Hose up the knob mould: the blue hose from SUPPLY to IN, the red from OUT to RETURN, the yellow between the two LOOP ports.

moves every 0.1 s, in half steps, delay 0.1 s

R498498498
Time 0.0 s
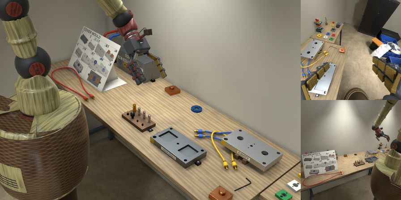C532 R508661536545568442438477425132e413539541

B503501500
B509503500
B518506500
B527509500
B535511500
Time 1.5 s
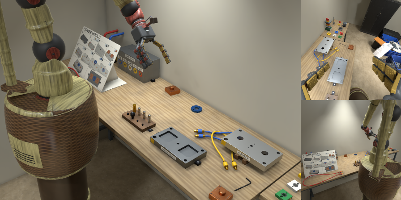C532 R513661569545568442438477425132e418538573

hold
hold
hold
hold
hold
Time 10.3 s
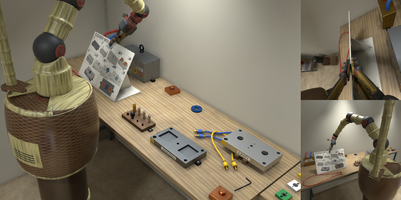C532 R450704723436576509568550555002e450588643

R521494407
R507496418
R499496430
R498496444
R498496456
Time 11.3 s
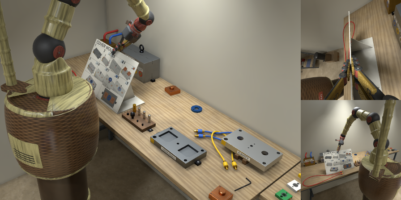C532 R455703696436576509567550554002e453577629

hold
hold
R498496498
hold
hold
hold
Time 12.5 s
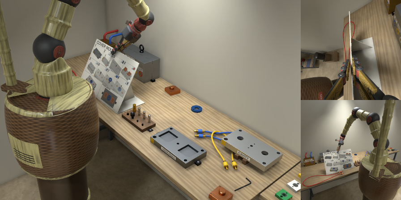C532 R455704696436576509567550555010e453577630

hold
hold
hold
R506482502
R518456511
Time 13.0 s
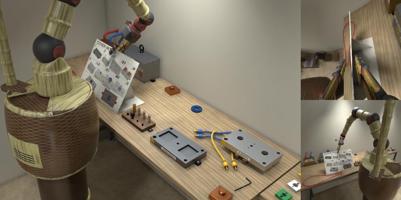C532 R455704696436576509567550554030e453577630

R536432513504494496500
R552426500508482490500
R565438474513466483500
R570462447517450477500
R571484429517438473500
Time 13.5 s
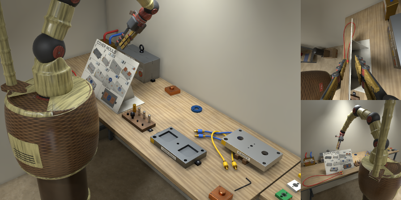C532 R465690696440580506563543565030e453572626

R569494423517434473500
R567498423515432475500
R567500421511430478500
R567498421509430478500
R567498421505428482500
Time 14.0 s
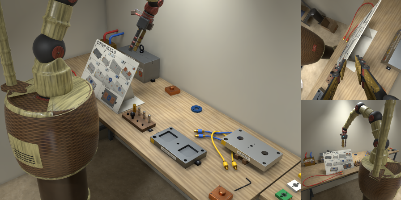C532 R483688678460591490524521595030e452567620

R567498421501426484500
R567500421497426486500
R569500421498426490500
R571502419498424494500
R571510415500420500500
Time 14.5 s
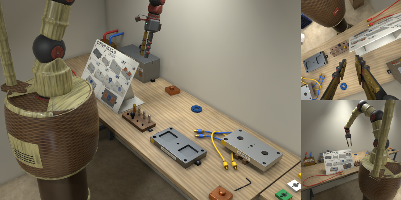C532 R499688661481595476472518594030e452563614

R571520413502418508500
R571532413507420514500
R571542415513422520500
R569548417517422521500
R567550419519424519500
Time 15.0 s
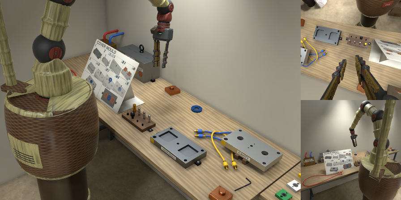C532 R518693641494596472418511556030e458564607

R565550420519424517500
R565550420521422513500
R565550422520422511500
R565550422518422507500
R565552422516420503500
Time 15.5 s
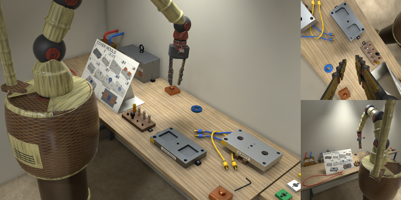C532 R538708619492599485402490485030e471570596

R565552422516418501500
R567556423512418504500
R569562427508418506500
R568566433502420508500
R566568440498422508500
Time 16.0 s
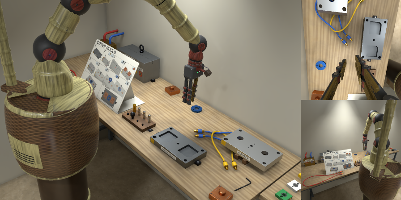C532 R555723599494600493436491424030e485581585

R560568448496428510500
R552566452494436510500
R541566460494450508500
R525566471496468504500
R509564482498484500500
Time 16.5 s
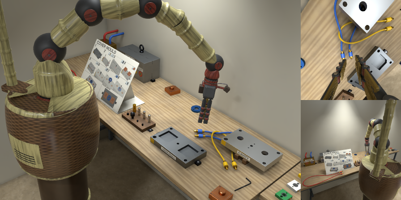C532 R570739587490599487486486402030e500602582

R502554490500494498500
R496538494
hold
hold
hold
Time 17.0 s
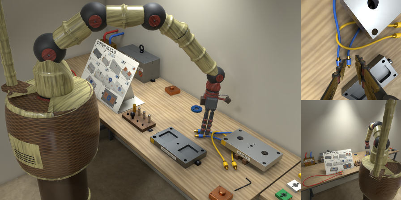C532 R572753583490598485497485401030e503612581

hold
hold
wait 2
R496496502
hold
hold
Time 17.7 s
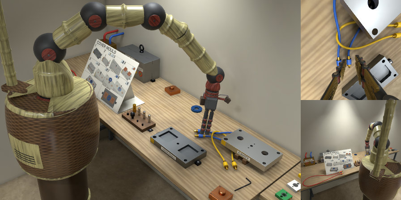C532 R572753584490598485497485401030e503612581

hold
R494508502
R492522504
R492530502
R496526498
R496522496500500498500
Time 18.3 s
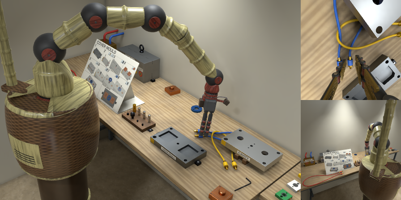C532 R572757584490598485497484401030e504615582

R496516496
R498506498
R498500498
hold
hold
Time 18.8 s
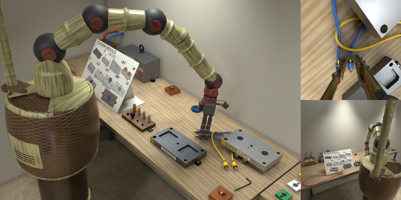C532 R571761584491598485496484401030e505618582

R496498498500500500470
hold
hold
hold
hold
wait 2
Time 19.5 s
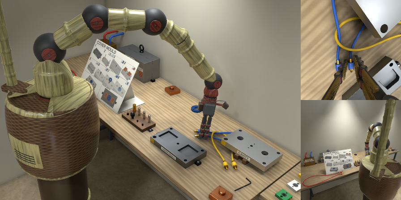C532 R571761584490598485496485401021e505618582

hold
hold
hold
hold
hold
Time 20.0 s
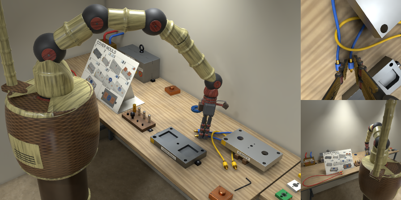C532 R571761584490598485497484401018e505618582

R498482502
R498458506
R489440514502510498500
R471440523506526498500
R455452530508542496500
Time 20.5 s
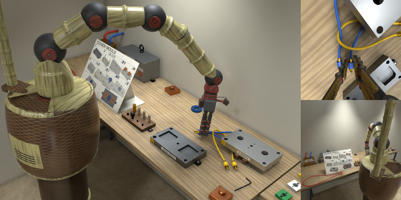C532 R571755585491599486494485401018e503612582

R449464532512552494500
R445474532512556496500
R449480528512554496500
R455482526512548496500
R459484524510542496500
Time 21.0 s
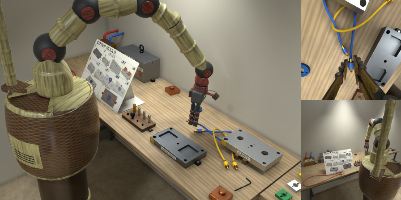C532 R559747593492600498453494412018e496599582

R469486517508530498500
R482490509504516498500
hold
hold
hold
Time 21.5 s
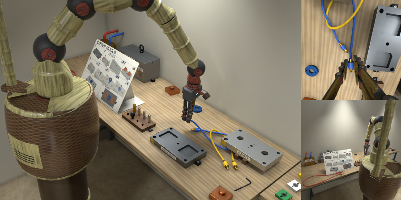C532 R553745597495600504435500424018e492593581

hold
B500501500
B503507500
B507518500
B512531500
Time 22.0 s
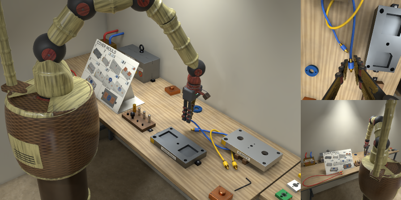C532 R553745597495600505435500424018e492593582

B517543500
B521553501
B524559501
B525562501
B524561500
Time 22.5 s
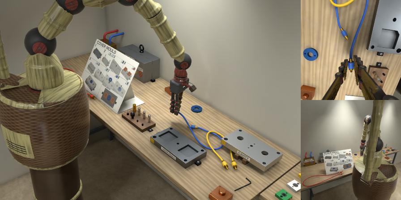C532 R539745613495600504435500424018e476593601

B522558500
B520550501
B516540501
B511528501
B506515500
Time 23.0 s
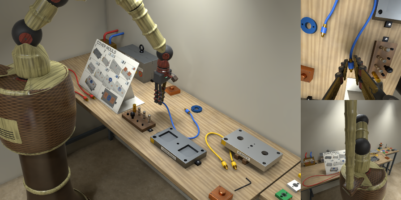C532 R518745638495600504435500424018e458593622

hold
R502498496502500502500
hold
hold
hold
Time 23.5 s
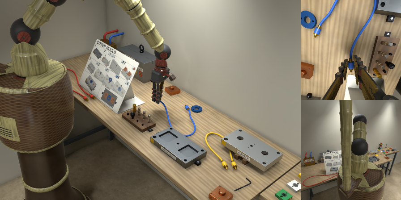C532 R517745641494600505435500424018e455594625

hold
hold
hold
R493478522500504500500
R484458553500508500500
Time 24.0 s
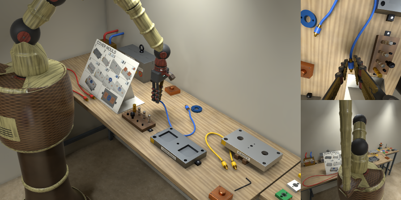C532 R516745641494600505435500424018e455593625

R477436581500510500500
R469432593500512500500
R464432603500516500500
R456438608500518500500
R446448610502518502500
